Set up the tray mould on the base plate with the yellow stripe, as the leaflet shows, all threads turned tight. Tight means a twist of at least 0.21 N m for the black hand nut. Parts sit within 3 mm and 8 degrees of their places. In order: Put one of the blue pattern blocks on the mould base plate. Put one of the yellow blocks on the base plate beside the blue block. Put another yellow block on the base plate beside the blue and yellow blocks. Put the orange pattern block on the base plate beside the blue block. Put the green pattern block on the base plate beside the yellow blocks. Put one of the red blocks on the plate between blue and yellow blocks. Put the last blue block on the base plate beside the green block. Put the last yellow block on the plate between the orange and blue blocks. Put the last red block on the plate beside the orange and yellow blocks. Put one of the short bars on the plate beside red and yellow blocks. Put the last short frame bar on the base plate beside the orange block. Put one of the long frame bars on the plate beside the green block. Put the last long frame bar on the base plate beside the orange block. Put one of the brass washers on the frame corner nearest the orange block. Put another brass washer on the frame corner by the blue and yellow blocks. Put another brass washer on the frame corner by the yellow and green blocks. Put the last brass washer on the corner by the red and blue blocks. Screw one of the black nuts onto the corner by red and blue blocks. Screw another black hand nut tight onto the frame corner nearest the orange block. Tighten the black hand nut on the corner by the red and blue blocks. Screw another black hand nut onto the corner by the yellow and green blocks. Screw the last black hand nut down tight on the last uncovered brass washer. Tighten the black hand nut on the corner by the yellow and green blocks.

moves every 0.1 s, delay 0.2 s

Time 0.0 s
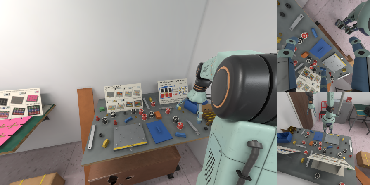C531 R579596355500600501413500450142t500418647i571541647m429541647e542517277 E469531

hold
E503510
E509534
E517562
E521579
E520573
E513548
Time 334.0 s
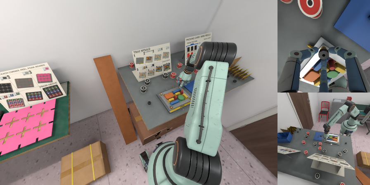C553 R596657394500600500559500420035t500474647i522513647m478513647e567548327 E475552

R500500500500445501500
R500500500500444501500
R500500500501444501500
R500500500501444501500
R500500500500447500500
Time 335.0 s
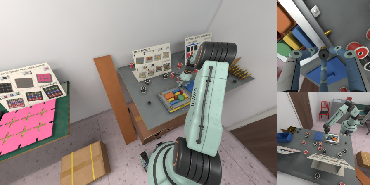C553 R596657394500600500563500577035t500474647i522513647m478513647e567548327 E475552

hold
Rt500511500i490494500m510494500
Rt500503499i495497498m504497498
R500500500500501500500t500503500i496498500m504498500
R500500501500505499500t500504498i495497498m505497498
R500500500500525499500t500510497i490494496m511494496
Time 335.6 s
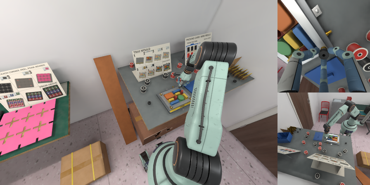C553 R596657394500600500563500578027t500478647i518511647m482511647e567548327 E475552

R500500500501546500500t500514495i484491492m516491492
R501500500501556500500t500513494m515489491
R501500500500557500500
R500500500500557500500i484493492
R500500500500558499500
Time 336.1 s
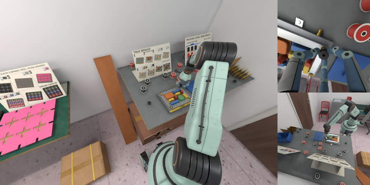C553 R597657394500600500598500521024t500480647i518509647m484511647e567547327 E475552

R500499500500559499500
R500499500500557500500
R500500500500557500500m513488492
R500500500500558500500
R500499500500558499500
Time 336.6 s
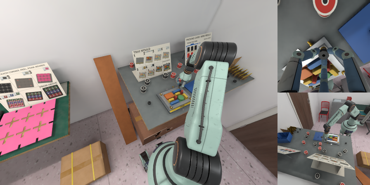C553 R597658394500600500564500423024t500480646i517509647m484511646e567548327 E475552

R500500500500554499500
R500500500500532500500
R500499500500512500500
hold
hold
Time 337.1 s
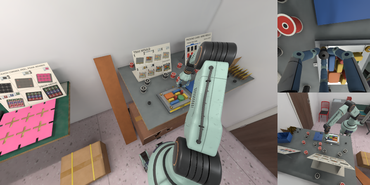C553 R597658394500600500485500401024t500480646i517509647m483511647e567548327 E475552

Ri484494492m513487492
hold
hold
hold
hold
Rt500506498i492496497m507493497
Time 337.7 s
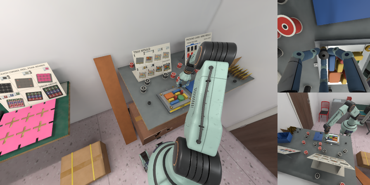C553 R597658394500600500485500401024t500480646i517510647m483510647e567548327 E475552

Rt500501500i499500500m501500500
Rt500498500i502501500m498501500
Rt500496499i503502499m497502499
Rt500491499i508505499m492504499
Rt500492500i508505500
Ri506503500
Ri502501500
hold
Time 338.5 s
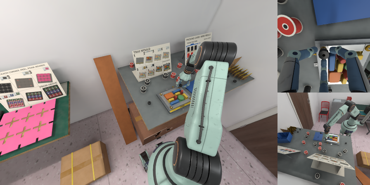C553 R597657394500600500485500401041t500471646i524514646m476514646e567547327 E475552

hold
hold
R500499500
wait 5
R500501500
hold
hold
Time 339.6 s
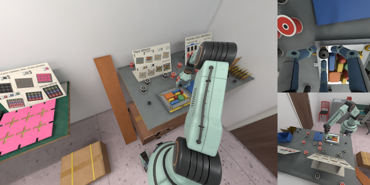C553 R597657394500600500485500401045t500470646i526515646m474516646e567547327 E475552

hold
R500491500
R500481500
R500471500
R500466500
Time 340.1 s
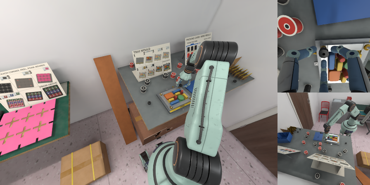C553 R597655394500600500485500401045t500470646i526515646m474516646e566547327 E475552

R500470500
R500478500
R500489500
hold
hold
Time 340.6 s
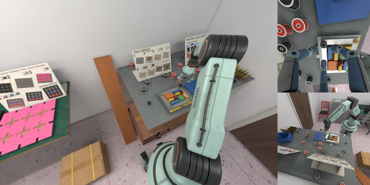C553 R597640394500600500485500401045t500470646i526515646m474516646e565540322 E475552

hold
B499498500
B495494500
B490487501
B485481502
B480475502
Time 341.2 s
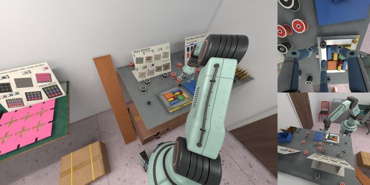C553 R597640394501600500485500401045t500470646i526515646m474516646e565540322 E475552

B477471502
B475468502
B474466502
B474466502
B475468502
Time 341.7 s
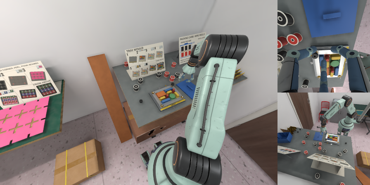C553 R597640394500600500485500401045t500470646i526515646m474516646e565540322 E475552

B477471502
B480475502
B484480501
B489486501
B494492500
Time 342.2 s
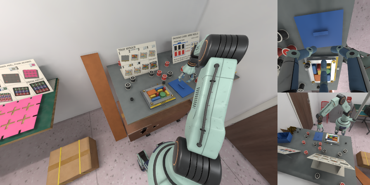C553 R596640394500600500485500401045t500470646i526515646m474516646e563540322 E475552

hold
B500498500
B501495500
B500490500
B500486500
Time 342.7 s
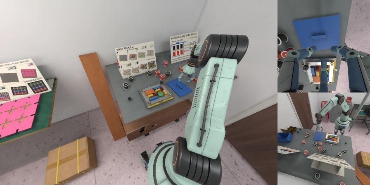C553 R597640394500600500485500401045t500470646i526515646m474516646e565540322 E475552

B500484500
B500482500
B500479500
B500476500
B500473500
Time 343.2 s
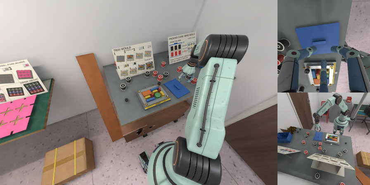C553 R597640394500600500485500401045t500470646i526515646m474516646e564540322 E475552

B500471500
B500469500
B500467500
B500465500
B500464500
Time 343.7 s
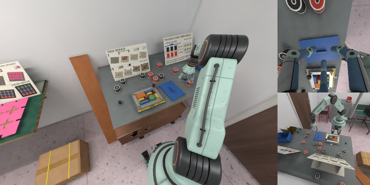C553 R597640394500600500485500401045t500470646i526515646m474516646e563540321 E475552

B500463500
B500462500
B500461500
B500461500
B500461500
